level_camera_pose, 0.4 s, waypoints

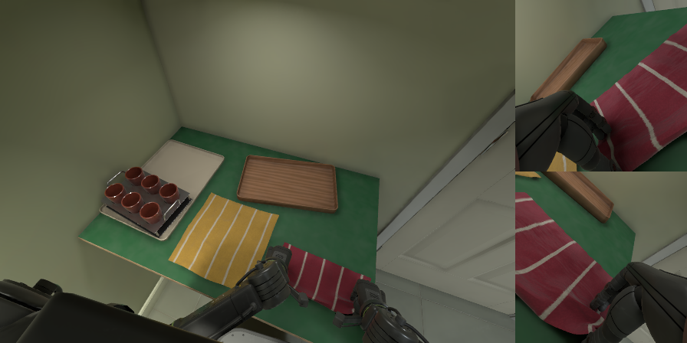R 255 671 126, 0 100 1, 36 0 93, 34, tips 6 -4 104, 17 40 105, 4 46 105, -8 36 47, -18 35 43. L 68 671 206, 0 100 0, -35 0 -94, 37, tips 7 3 104, 18 -47 106, 4 -46 105, -8 -36 47, -18 -35 43. Base. Head 14 50. Camera 684, 0 76 65, 100 0 0
R564668281500600501536500593034t500500500i500500500m500500500r500500500l500500500 L517668302500600500465500406037t500500500i500500500m500500500r500500500l500500500 B500500500 E500500

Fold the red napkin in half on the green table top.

R562667279500600500536500593033t500501500i500503501r500499501l501499501 L515668298500600500465500406037t500501500i500501500m500501500l501501501
